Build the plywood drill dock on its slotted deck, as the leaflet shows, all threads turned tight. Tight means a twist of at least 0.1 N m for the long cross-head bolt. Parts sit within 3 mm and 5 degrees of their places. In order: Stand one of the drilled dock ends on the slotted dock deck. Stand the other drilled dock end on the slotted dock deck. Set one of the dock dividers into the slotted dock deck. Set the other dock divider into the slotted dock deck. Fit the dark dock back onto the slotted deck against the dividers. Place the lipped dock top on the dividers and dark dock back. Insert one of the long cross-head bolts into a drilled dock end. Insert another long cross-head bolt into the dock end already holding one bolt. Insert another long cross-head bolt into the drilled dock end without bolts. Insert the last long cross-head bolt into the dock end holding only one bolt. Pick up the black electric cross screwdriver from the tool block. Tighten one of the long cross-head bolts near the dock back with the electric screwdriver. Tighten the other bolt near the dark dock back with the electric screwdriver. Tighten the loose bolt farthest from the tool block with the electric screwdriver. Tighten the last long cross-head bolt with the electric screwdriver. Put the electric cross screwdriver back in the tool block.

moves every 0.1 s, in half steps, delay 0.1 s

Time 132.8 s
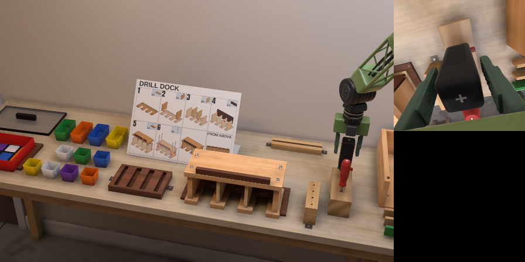C531 R629761642500600500597500476052e655613568

R500500500500500500460
R500500500500500500460
R500500500500500500490
R500500500500500500490
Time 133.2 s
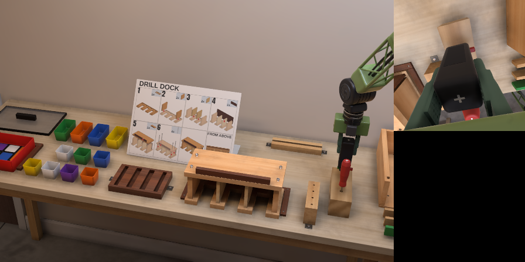C531 R629761642500600500597500476041e655613568

R500500500500500500490
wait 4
R500490500
R500478500
R500458500
R500440500
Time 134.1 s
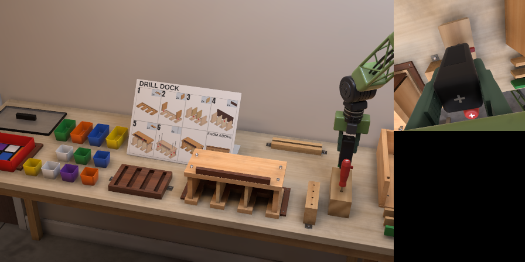C531 R629757642500600500597500476041e656611565

R498416500
R494404499
R480408496
R460422494
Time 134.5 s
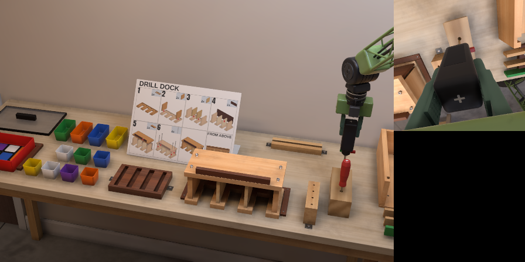C531 R629740641500600500597500476041e659606557

R435442491
R415456485
R406464483500502500500
R404468482
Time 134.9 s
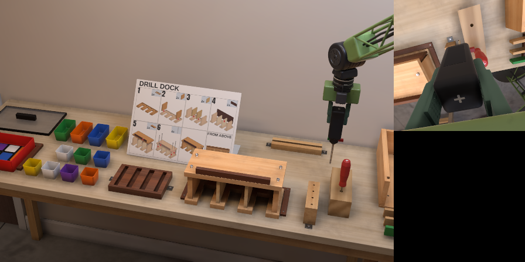C531 R611727638500600500597500475041e653604549

R401470484
R401470484
R402468482
R404470482
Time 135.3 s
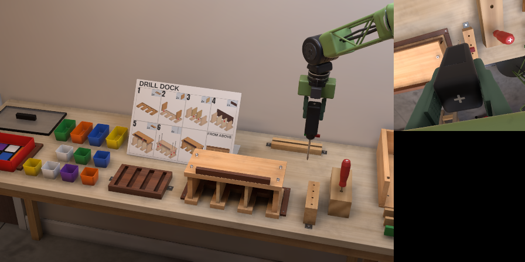C531 R590721634500600500597500475041e644605547

R415478485
R429488488
R449506492
R466524495
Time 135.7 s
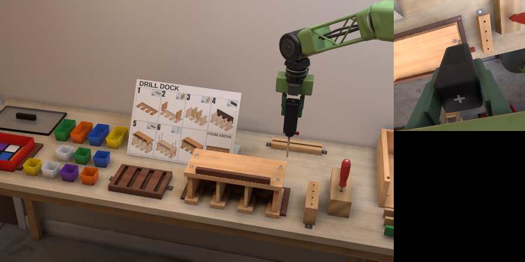C531 R574719632500600500597500475041e636607547

R484528499
R496520497
R500510498
hold
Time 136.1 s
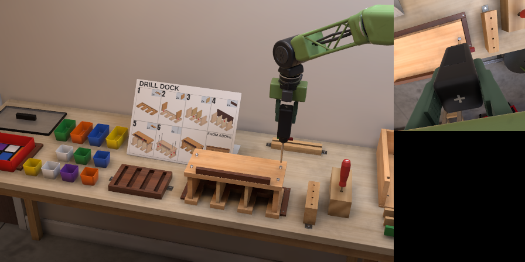C531 R572724631500600500597500475041e634609549

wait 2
R502500500
R502508500
R500514498
R500514498
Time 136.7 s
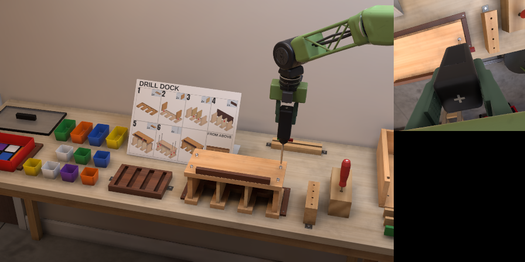C531 R572725631500600500597500475041e634609549

R500508500
R500506500
hold
R500506500
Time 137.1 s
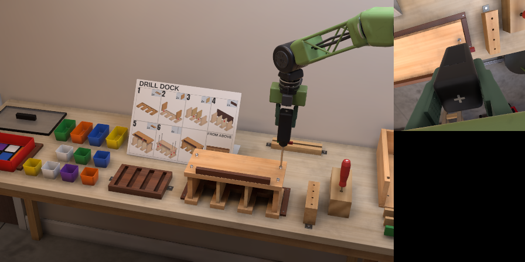C531 R572727631500600500597500475041e633609550

hold
R500508500
hold
hold
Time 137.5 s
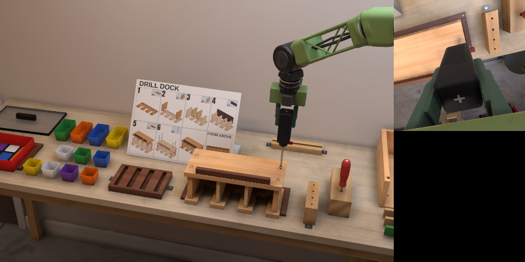C531 R572727631500600500597500475041e633609550

hold
hold
hold
hold
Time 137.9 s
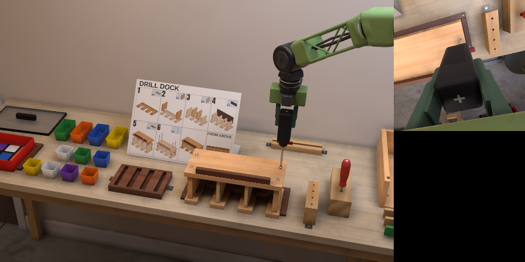C531 R572727631500600500597500475041e633609550

hold
hold
hold
hold
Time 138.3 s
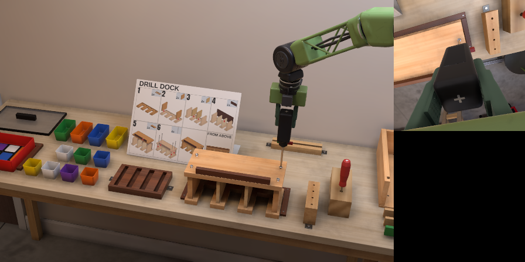C531 R572727631500600500597500475041e633609550

R500508500
hold
hold
hold
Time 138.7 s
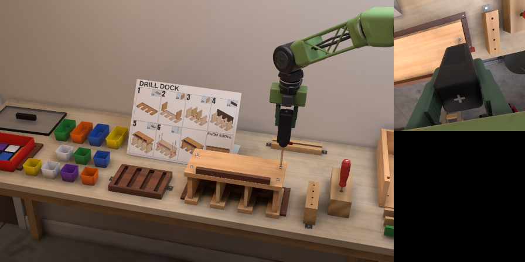C531 R572727631500600500597500475041e633609550

hold
R500508500
hold
hold
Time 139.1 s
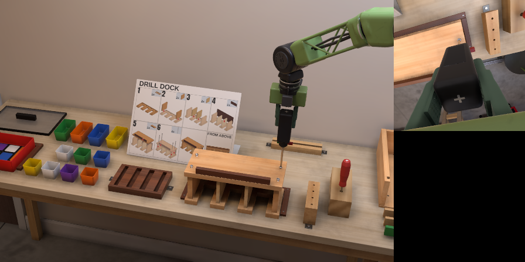C531 R572727631500600500597500475041e633609550

hold
R500508500
hold
hold
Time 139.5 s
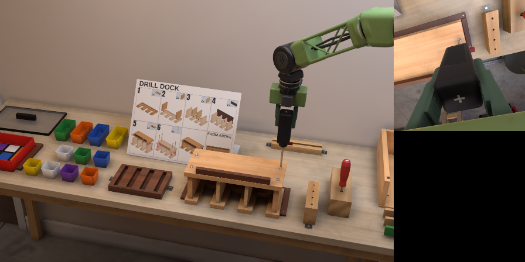C531 R572728631500600500597500475041e633609550

R500508500
hold
hold
R500508500
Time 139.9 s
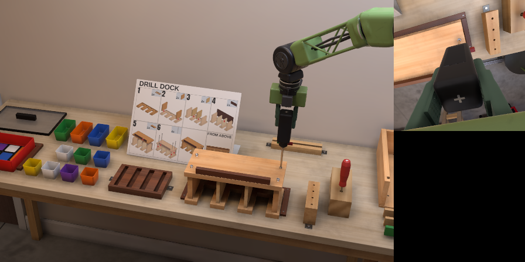C531 R572728631500600500597500475041e633610550

hold
R500508500
hold
hold
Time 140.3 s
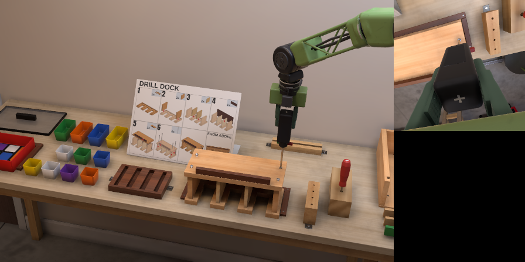C531 R572728631500600500597500475041e633610550

R500508500
hold
R500508500
hold
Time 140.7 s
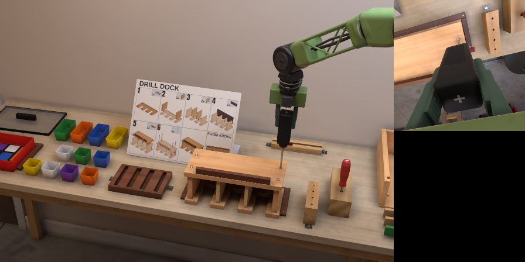C531 R572728631500600500597500475041e633610550

R500508500
hold
R500508500
hold
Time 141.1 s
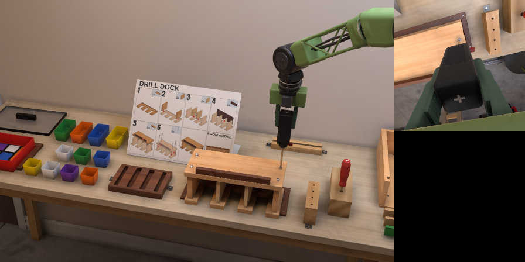C531 R572728631500600500597500475041e633610550

hold
hold
hold
hold
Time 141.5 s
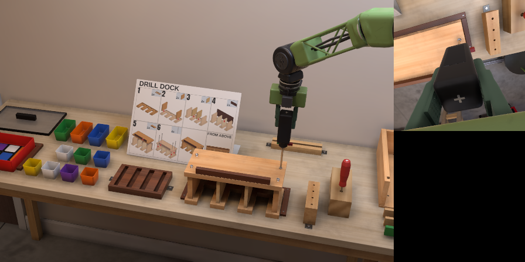C531 R572728631500600500597500475041e633610550

R500508500
hold
hold
hold
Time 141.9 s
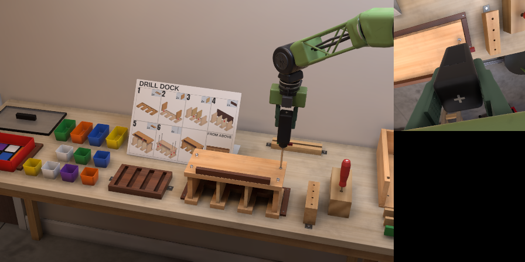C531 R572728631500600500597500476041e633610550

hold
hold
R500510500
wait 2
R500502500500500500500
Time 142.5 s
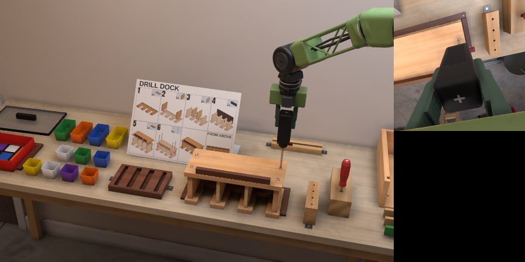C531 R572728631500600500597500476041e633610550

R500496500500494500500
R500492500500494500500
R500484500500496500500
R500470500
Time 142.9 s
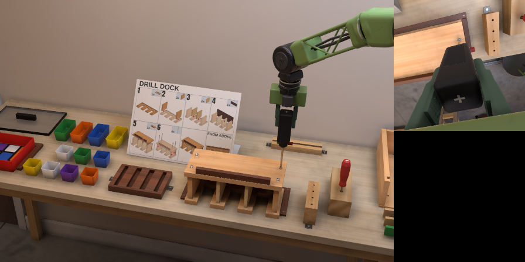C531 R572727631500600500598500480041e633609550

R498454500
R489436502
R478428506
R459436512
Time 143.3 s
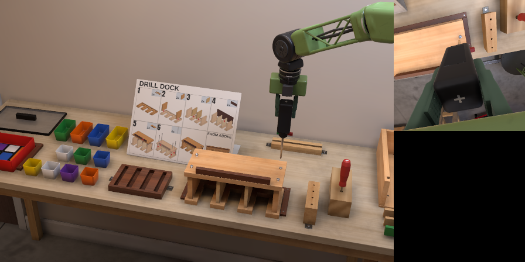C531 R571716632500600500598500480041e635608547

R441452517500502500500
R422480523
R407502524500502500500
R401518527
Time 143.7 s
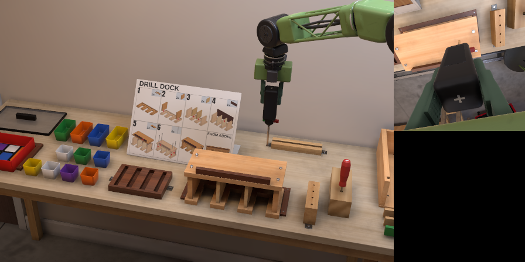C531 R554709636500600499598499479041e625613551

R401524527500502500500
R403528527
R401528527502502502500
R401526525502504502500
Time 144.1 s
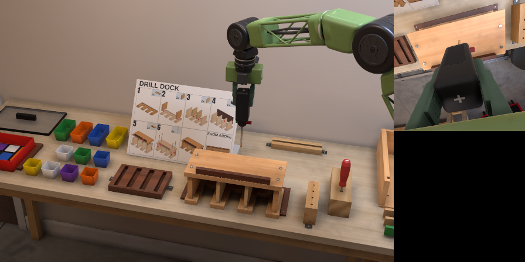C531 R533715642500600499597499477041e610626560

R403526525
R403528527
R407526526500502500500
R420522520
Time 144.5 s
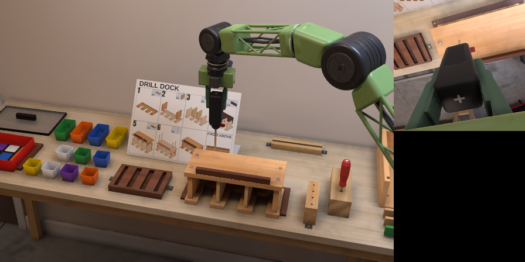C531 R514720647500600499597500476041e598638566

R435516517
R457510512
R474506507
R489502502
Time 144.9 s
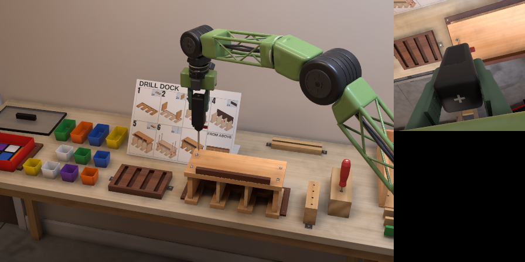C531 R501724650500600499597499475041e586652572

hold
R500498500500502500500
hold
hold
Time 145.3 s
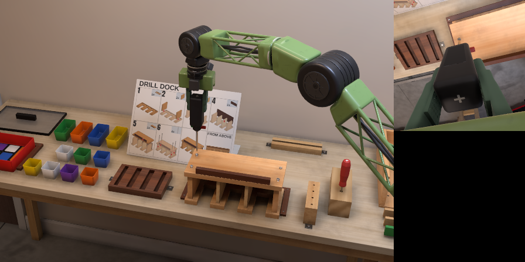C531 R501724650500600499597500474041e585653572

hold
R500506498
R498514498
R498512498
R500506498
